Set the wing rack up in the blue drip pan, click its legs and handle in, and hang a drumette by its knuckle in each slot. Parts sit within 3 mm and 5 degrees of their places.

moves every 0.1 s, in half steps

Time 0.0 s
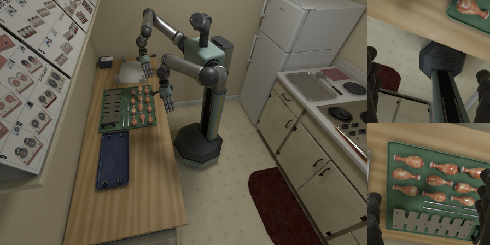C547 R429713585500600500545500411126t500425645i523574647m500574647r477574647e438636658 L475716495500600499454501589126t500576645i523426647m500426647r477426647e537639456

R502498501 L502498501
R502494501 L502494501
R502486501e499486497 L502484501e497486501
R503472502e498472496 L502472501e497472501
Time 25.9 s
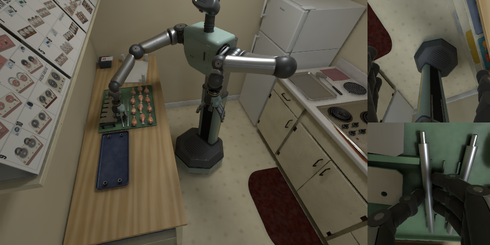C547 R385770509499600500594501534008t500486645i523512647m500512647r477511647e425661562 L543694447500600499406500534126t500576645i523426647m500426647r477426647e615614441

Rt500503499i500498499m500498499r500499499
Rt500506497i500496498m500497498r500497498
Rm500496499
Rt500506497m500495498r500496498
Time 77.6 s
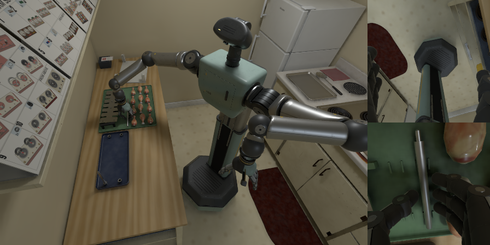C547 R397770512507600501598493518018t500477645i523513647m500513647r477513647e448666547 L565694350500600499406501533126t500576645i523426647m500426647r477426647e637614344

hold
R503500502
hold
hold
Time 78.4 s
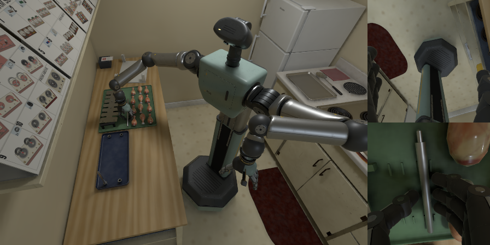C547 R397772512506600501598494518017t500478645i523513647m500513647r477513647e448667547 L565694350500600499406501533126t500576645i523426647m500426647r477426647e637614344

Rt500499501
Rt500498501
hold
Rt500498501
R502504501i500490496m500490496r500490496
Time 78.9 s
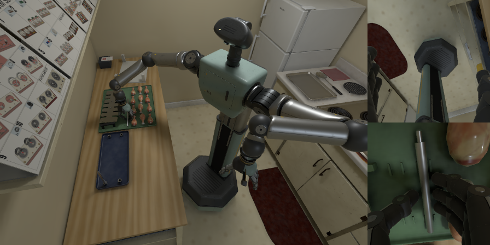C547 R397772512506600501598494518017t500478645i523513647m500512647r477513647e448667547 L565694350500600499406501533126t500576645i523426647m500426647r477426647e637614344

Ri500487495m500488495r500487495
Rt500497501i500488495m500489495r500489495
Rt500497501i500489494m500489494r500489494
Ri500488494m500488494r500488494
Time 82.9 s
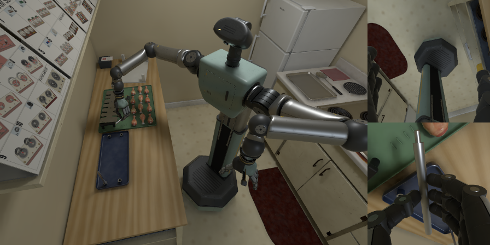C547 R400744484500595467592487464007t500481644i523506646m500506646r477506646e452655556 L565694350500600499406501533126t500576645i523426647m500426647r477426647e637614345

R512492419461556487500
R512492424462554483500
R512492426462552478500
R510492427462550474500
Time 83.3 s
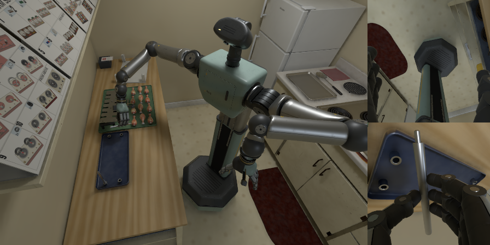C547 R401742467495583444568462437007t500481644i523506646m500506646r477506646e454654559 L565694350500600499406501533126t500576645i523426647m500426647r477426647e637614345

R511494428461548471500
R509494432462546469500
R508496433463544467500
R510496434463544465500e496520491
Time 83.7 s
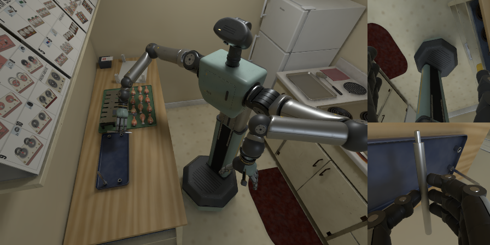C547 R403741451490567426533432434007t500481644i523506646m500506646r477506646e454658558 L565694350500600499406501533126t500576645i523426647m500426647r477426647e637614345

R509494436464542463500e495522488
R508494438465540461500e492530482
R510496439464540459500e495538481
R509496440464538459500
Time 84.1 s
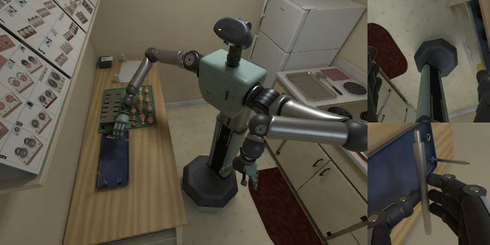C547 R404740437483549415492413451007t500481644i523506646m500506646r477506646e453663555 L565694350500600499406501533126t500576645i523426647m500426647r477426647e637614344

R509496440462536458500
R509496440462536458500
R509494440463534456500
R509494440461532455500
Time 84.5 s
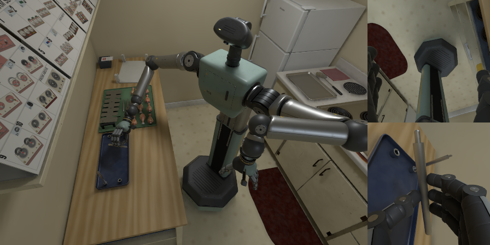C547 R405739424473532409453413484007t500481644i523506646m500506646r477506646e453675550 L565694350500600499406501533126t500576645i523426647m500426647r477426647e637614344

R507494444462532458500
R510496443461530455500
R510494443461528455500
R510494443460528457500e517568450
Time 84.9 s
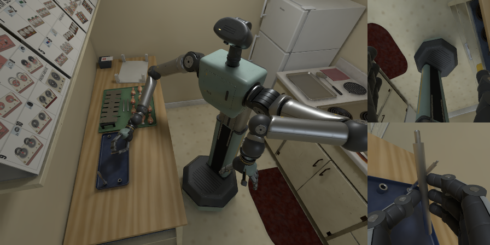C547 R406738411461516410427434520007t500481644i523506645m500506646r477506646e456689542 L565694350500600499406501533126t500576645i523426647m500426647r477426647e637614344

R507494444459530456500
R509496445459528456500
R509496445459526456500
R509494445459526458500
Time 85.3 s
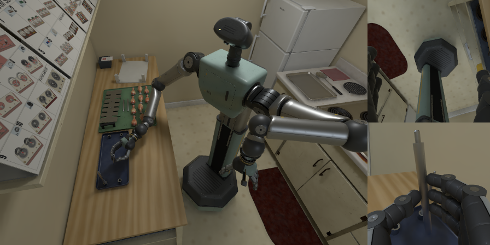C547 R407737398446504416419472551007t500481644i523506645m500506646r477506646e462705530 L565694350500600499406501533126t500576645i523426647m500426647r477426647e637614344

R508494449462524462500
R506496462470520469500e534546441
R504496477481512480500e519526458
R502496489491506492500e508512477
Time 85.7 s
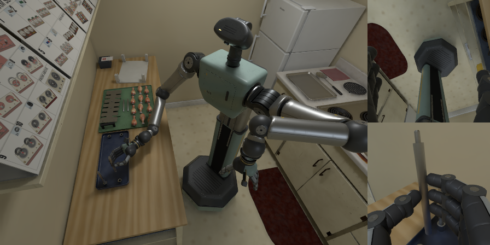C547 R408736390436500423423499564007t500481644i523506645m500506646r477506646e469715518 L565694350500600499406501533126t500576645i523426647m500426647r477426647e637614344

R503498499497502498500
hold
hold
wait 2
R499498502
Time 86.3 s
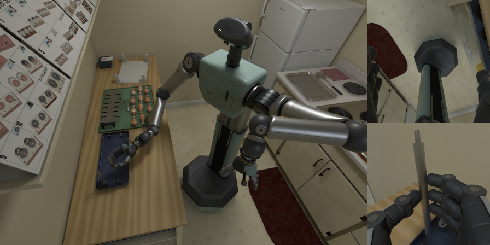C547 R409736390436500423423499564007t500481644i523506645m500506646r477506646e470715517 L565694350500600499406501533126t500576645i523426647m500426647r477426647e637614345

R498498503
hold
hold
hold
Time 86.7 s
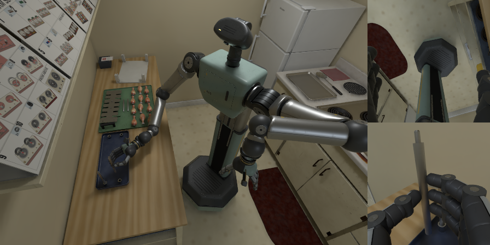C547 R408736390436500423423499564007t500481644i523506645m500506646r477506646e469715517 L565694350500600499406501533126t500576645i523426647m500426647r477426647e637614345

R506510497
R510524487
R516546477502500501500
R518560473503500502500
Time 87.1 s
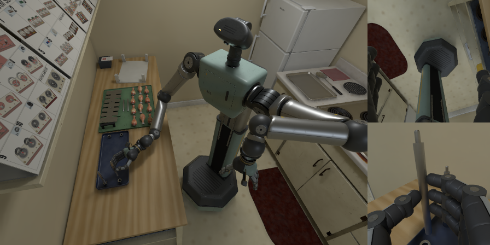C547 R411744386436500423423498564007t500481644i523506645m500506646r477506646e472718513 L565694350500600499406501533126t500576645i523426647m500426647r477426647e637614345

R513554482
R506536494
R502518501
hold
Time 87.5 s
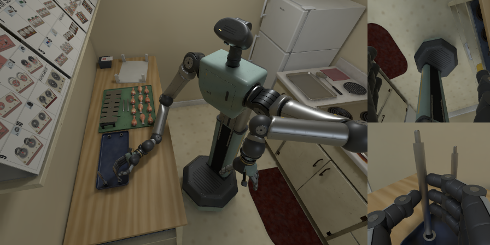C547 R412751384436500423423498564007t500481644i523506645m500506646r477506646e476721508 L565694350500600499406501533126t500576645i523426647m500426647r477426647e637614345

hold
hold
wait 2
R501504503500498500500
R501508503
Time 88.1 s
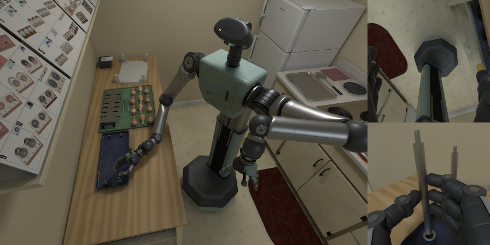C547 R412751384437501423423498563007t500481644i523506645m500506646r477506646e476720508 L565694350500600499406500533126t500576645i523426647m500426647r477426647e637614345

R498510503
R499508502
R501504503
hold
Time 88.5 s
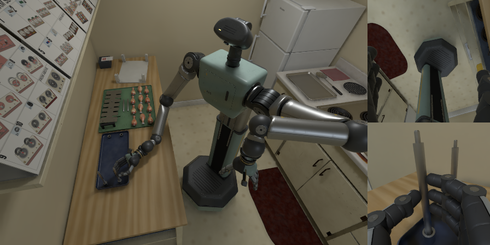C547 R412753384437501422422498563007t500481644i523506645m500506646r477506646e476721507 L565694350500600499406501533126t500576645i523426647m500426647r477426647e637614345

Rt500508497i500497499r500496498
hold
hold
hold
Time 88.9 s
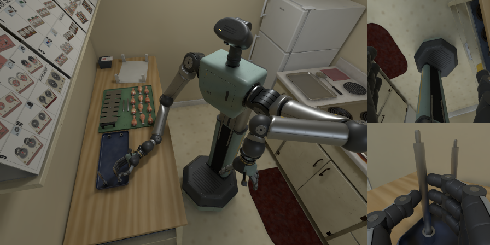C547 R412753384437501422422498563007t500481644i523506646m500506646r477506645e476721507 L565694350500600499406501533126t500576645i523426647m500426647r477426647e637614345

R501508503
R501518503e501500487
R501520503
R500516500
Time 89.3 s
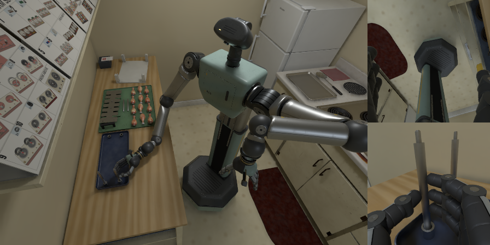C547 R411757384437501422422498563007t500481644i523506646m500506646r477506645e476721505 L565694350500600499406501533126t500576645i523426647m500426647r477426647e637614345

R502514501
R501512503
hold
hold
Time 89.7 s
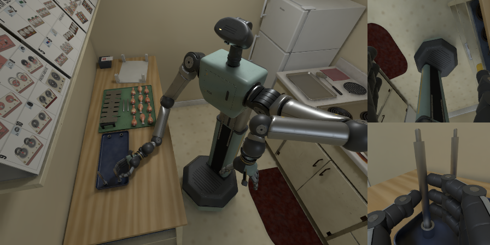C547 R411758384437500422422498563007t500482644i523506646m500506646r477506645e477721504 L565694350500600499406500533126t500576645i523426647m500426647r477426647e637614344

hold
R501504503
R501500503
R502496501
R502492501
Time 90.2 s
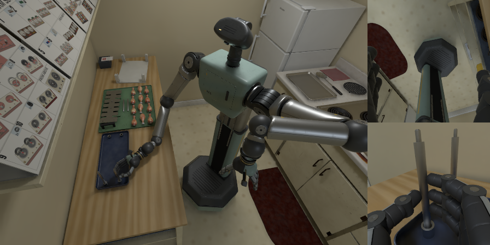C547 R411757384437501422422498563007t500482644i523506646m500506646r477506645e477721505 L565694350500600499406501533126t500576645i523426647m500426647r477426647e637614344

R501492503
hold
hold
Rt500497500i500503500m500503500r500504500
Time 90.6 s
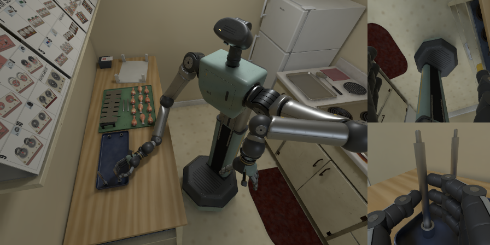C547 R411757384437501422422497563007t500481644i523507646m500506646r477506645e477721505 L565694350500600499406501533126t500576645i523426647m500426647r477426647e637614345

Rt500495500r500503500
R502494501t500494500r500503500
Rt500496500i500503500m500503500r500505501
Rt500499500i500504500m500504500
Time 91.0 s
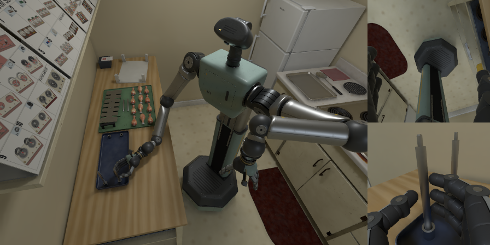C547 R412756384437501422422498563016t500476644i523510646m500510646r477511646e477721505 L565694350500600499406500533126t500576645i523426647m500426647r477426647e637614345

Rt500501501i500503501m500503501
Rm500502501
hold
Rm500501500
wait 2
R512498516
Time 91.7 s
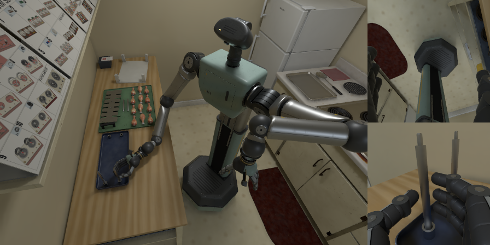C547 R412757384437501422422498563018t500477645i523513647m500513646r477513646e477721505 L565694350500600499406501533126t500576645i523426647m500426647r477426647e637614345

R520496534500502500500
R517492558501512494500
R507488580503524490500e512502555
R495490596505536487500e520504550
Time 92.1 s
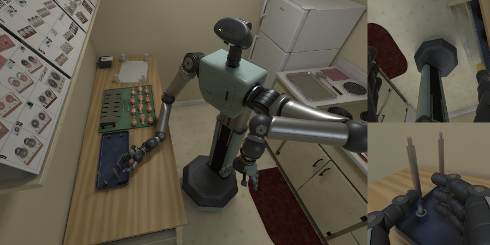C547 R415755396431504428428499570018t500477645i523513647m500513646r477513646e479722516 L565694350500600499406500533126t500576645i523426647m500426647r477426647e637614345

R486494605505544482500e528508539
R480496608505548480500e532510528
R478498607504548477500e529512517
R479498605502548476500e528512507
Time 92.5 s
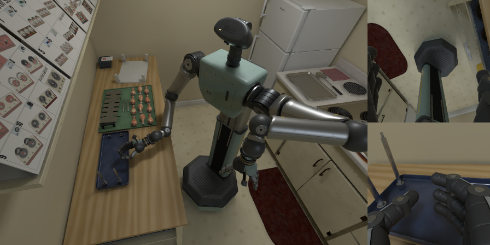C547 R411755419413518455455505589018t500477645i523512647m500513646r477513646e485723523 L565694350500600499406500533126t500576645i523426647m500426647r477426647e637614344

R478498607500550477500e528512500
R478498607498550476500e524510495
R478498607496548475500e519510490
R478498607494548474500e528516484
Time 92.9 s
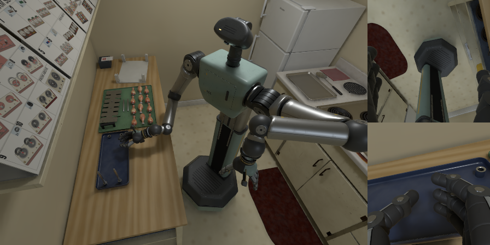C547 R406755442407535487490511599018t500477645i523512647m500513646r477513646e490725525 L565694350500600499406501533126t500576645i523426647m500426647r477426647e637614344

R475496608494548474500e546524469
R475496608493546473500e559528453
R475496608490546473500e556526438
R476498611488546472500e542522423
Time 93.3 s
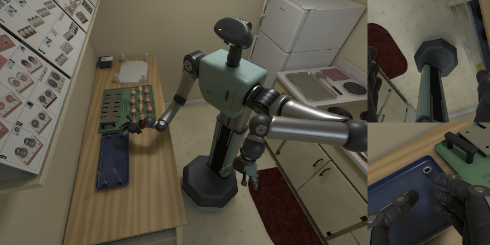C547 R401754465416553514526516595018t500477645i523512647m500513646r477513646e501730517 L565694350500600499406501533126t500576645i523426647m500426647r477426647e637614344

R475498612486546471500e523514407
R474500614485546470500e501504397
R476500611484542472500e480490387
R479498605483540474500e466476365
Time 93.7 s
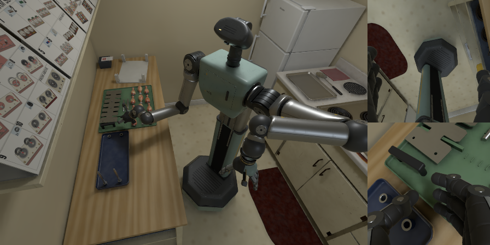C547 R395754489437572530558517580018t500477645i523512647m500513646r477513646e502731497 L565694350500600499406501533126t500576645i523426647m500426647r477426647e637614344

R481500597483536474500e447456352
R484504597483534474500e418430358
R485504595481534473500e388408382
R485504595479534472500e361386420
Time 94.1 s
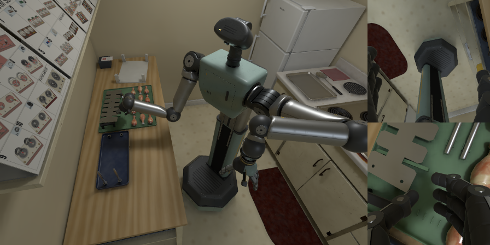C547 R391754511460586532579515560018t500477645i523512647m500513646r477513646e485718469 L565694350500600499406500533126t500576645i523426647m500426647r477426647e637614344

R483504598476532470500e346370467
R480502604473534471500e338356518
R479502601470532471500e346356571
R479502596470528471500e370366614
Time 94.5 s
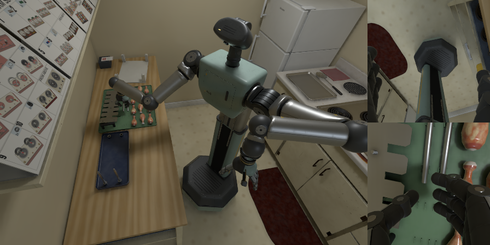C547 R387755532486597521593506537018t500477645i523512647m500513646r477513646e452689472 L565694350500600499406500533126t500576645i523426647m500426647r477426647e637614345

R482500584474524476500e405392634
R483498571478520483500e438416640
R487498559481516485500e464432648
R490508545485512489500e484454632
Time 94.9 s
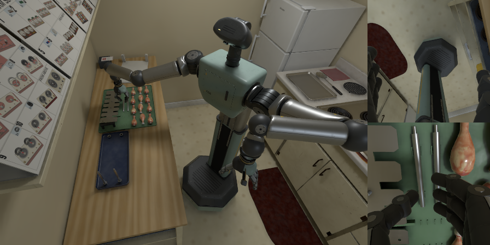C547 R383755548503600505598496522018t500477645i523512647m500513646r477513646e437669503 L565694350500600499406500533126t500576645i523426647m500426647r477426647e637614345

R494520527491508495500e499478594
R498516511
hold
hold
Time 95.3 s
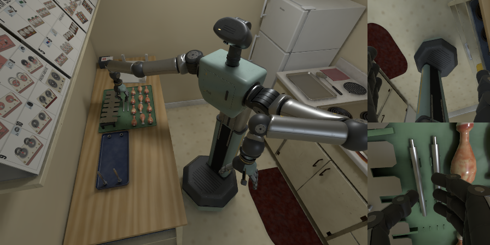C547 R382759552506600501598494518018t500477645i523512647m500513646r477513646e437667516 L565693350500600499406501533126t500576645i523426647m500426647r477426647e637614345

hold
hold
hold
hold
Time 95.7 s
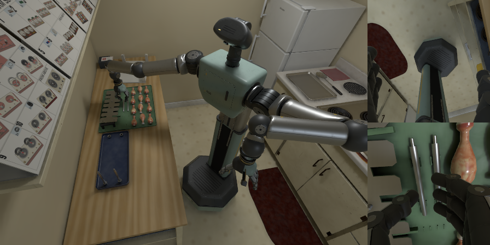C547 R382759552506600501598494518018t500477645i523512647m500513646r477513646e437667515 L565694350500600499406501533126t500576645i523426647m500426647r477426647e637614345

R504498500
hold
hold
hold
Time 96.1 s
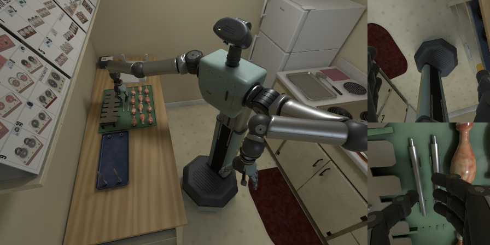C547 R383759552506600501598494518018t500477645i523512647m500513646r477513646e437667515 L565694350500600499406501533126t500576645i523426647m500426647r477426647e637614345

hold
R501508498
R497524494500498500500
R493538492500496500500
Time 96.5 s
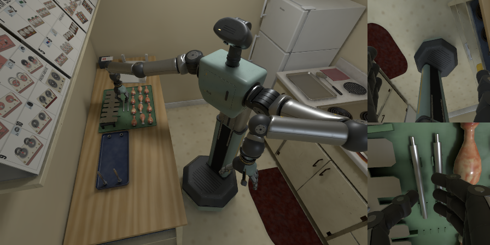C547 R382762551506600501598494519018t500477645i523512647m500513646r477513646e438668517 L565694350500600499406501533126t500576645i523426647m500426647r477426647e637614345

R492546491500496500500
R491538495502496501500e517512558
R486514497e511502541
R483494493499500502500
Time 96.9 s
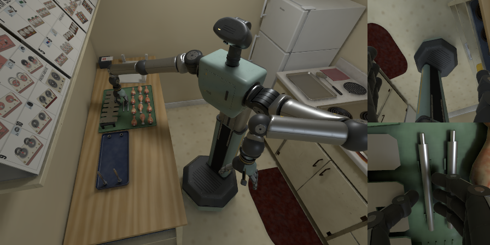C547 R378769550505600502598494521017t500478644i523512647m500513646r477513646e441670528 L565694350500600499406501533126t500576645i523426647m500426647r477426647e637614345

R485490494
R499498495t500497501e494494490
R518504497498500499500t500495502e484486459
R523506500t500492503
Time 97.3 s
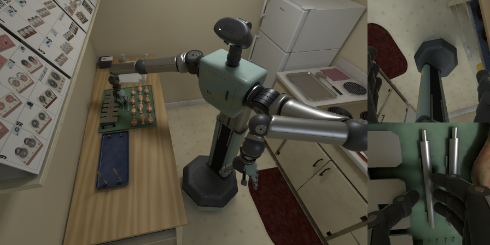C547 R379769549505600501598494521018t500477645i523512647m500513646r477513646e440668526 L565694350500600499406501533126t500576645i523426647m500426647r477426647e637614344

R513508501t500495502
R507508504t500499500
Rt500501499
R503500502t500502498
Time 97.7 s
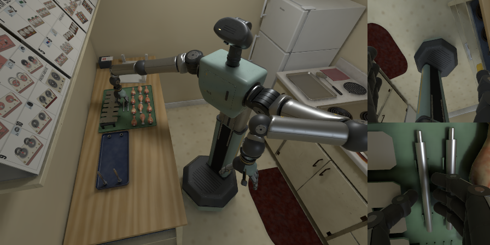C547 R380770550505600501598495521019t500477645i523512647m500513646r477513646e440669525 L565694350500600499406501533126t500576645i523426647m500426647r477426647e637614344

Rt500502498
Rt500501499
Rt500500501
Rt500499501
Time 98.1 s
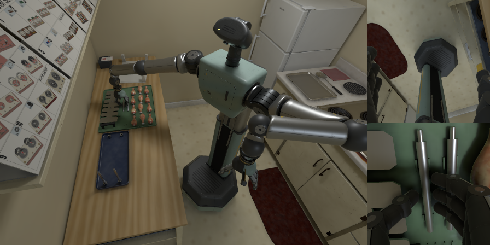C547 R380770550506600501598494521018t500478644i523512647m500513646r477513646e440669525 L565694350500600499406501533126t500576645i523426647m500426647r477426647e637614344

R505496499
hold
hold
hold
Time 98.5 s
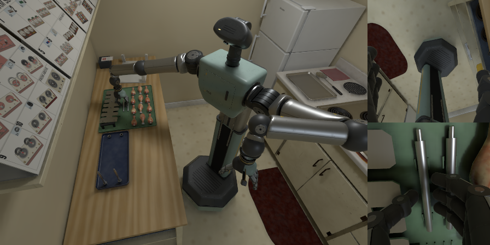C547 R380770550506600501598494521018t500477645i523512647m500513646r477513646e439669524 L565694350500600499406501533126t500576645i523426647m500426647r477426647e637614344

R500498500
R497498501
R499500502501502503500
R501504498t500498501
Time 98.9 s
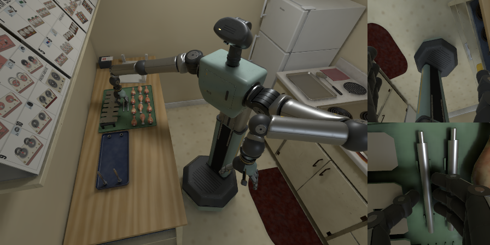C547 R379770550505600502598495521016t500479644i523512647m500513646r477513646e440669526 L565693350500600499406501533126t500576645i523426647m500426647r477426647e637614344

R502504497500500500500t500496501
Rt500494502
Rt500492502
Rt500489502
Rt500488503i500490497m500489497r500490497
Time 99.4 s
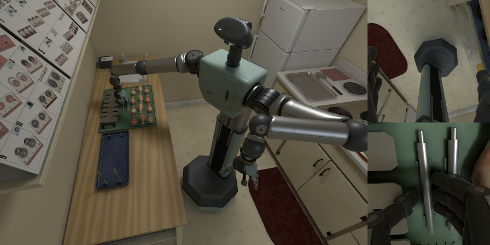C547 R379771550505600501598495521016t500479644i523512647m500513646r477513646e440670526 L565694350500600499406501533126t500576645i523426647m500426647r477426647e637614344

Rt500486503i500488495m500487495r500488495
Rt500486503i500489495m500488495r500488495
Ri500490495m500491495r500491495
Ri500489494m500490494r500489494
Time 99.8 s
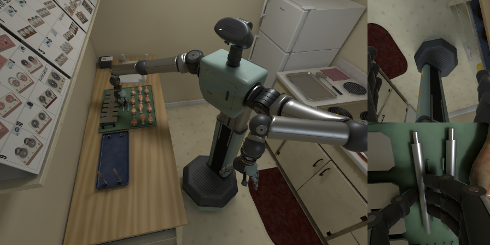C547 R380770550505600502598495521009t500475646i523502642m500502642r477502642e440670526 L565694350500600499406500533126t500576645i523426647m500426647r477426647e637614344

Rt500492501i500489493m500489493r500489493
Rt500497500i500491494m500490494r500490494
Rt500503499i500495496m500497499r500496498
R499504497t500507498i500500499m500502502r500500501
